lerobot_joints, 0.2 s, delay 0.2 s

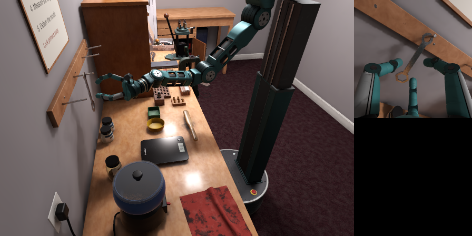R joints -16 41 61 64 -27 28, 807 209 329, 100 -1 0, -1 -100 1, 54, tips 0 -35 153, 30 18 153, -30 18 152. Torso joints 767. Camera 635 1041 796, -14 -78 -61, -99 17 0
{"j1.pos": -15.7, "j2.pos": 41.3, "j3.pos": 61.1, "j4.pos": 63.9, "j5.pos": -26.9, "j6.pos": 28.4, "grip.pos": 36, "thumb_x.pos": 0.0, "thumb_y.pos": -35.1, "thumb_z.pos": 152.7, "index_x.pos": 30.5, "index_y.pos": 17.6, "index_z.pos": 152.5, "middle_x.pos": -30.4, "middle_y.pos": 17.6, "middle_z.pos": 152.5, "t1.pos": 766.6}

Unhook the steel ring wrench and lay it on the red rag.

{"j1.pos": -14.5, "j2.pos": 50.9, "j3.pos": 40.7, "j4.pos": 85.8, "j5.pos": -25.3, "j6.pos": 4.3, "grip.pos": 37, "thumb_x.pos": 0.0, "thumb_y.pos": -34.8, "thumb_z.pos": 152.8, "index_x.pos": 31.0, "index_y.pos": 17.3, "index_z.pos": 152.6, "middle_x.pos": -31.0, "middle_y.pos": 17.3, "middle_z.pos": 152.6, "t1.pos": 766.6}
